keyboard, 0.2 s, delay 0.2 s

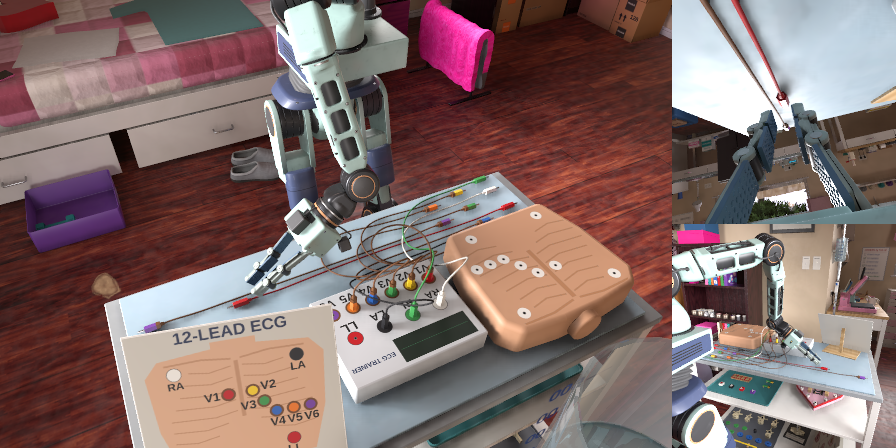R -154 803 676, -70 61 -36, 45 0 -89, 21. Base. Camera 860, 0 69 72, 100 0 0

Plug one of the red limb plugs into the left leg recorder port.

> a4 f9 s1
